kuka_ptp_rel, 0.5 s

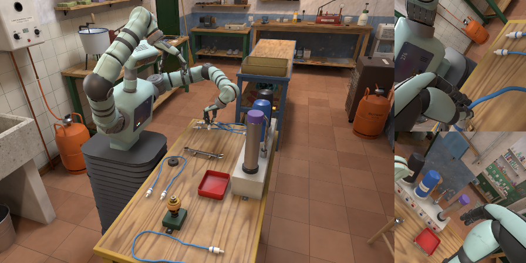R joints 155 72 -76 96 -121 138 -172, 371 -163 1345, 0 0 -100, 100 0 0, 81, tips 13 -10 103, 18 89 104, 3 90 105. L joints 106 51 -83 88 -84 123 12, 442 105 989, -1 -17 -99, 100 -4 -1, 1, tips 14 -29 105, 21 -43 106, 6 -43 107. Torso joints 188. Base. Camera 771 -1090 1662, -27 82 -50, 95 30 -2

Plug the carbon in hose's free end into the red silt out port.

L: PTP_REL {A1 -3.63, A2 -2.16, A3 5.79, A4 -7.06, A5 4.55, A6 -10.74, A7 20.46}
L: GRIP(0.0)
L: SET_thumb({thumb_x -0.6, thumb_y 2.6, thumb_z 3.8})
L: SET_index({index_x 0.7, index_y -1.1, index_z 2.1})
L: SET_middle({middle_x 0.8, middle_y -1.1, middle_z 2.0})
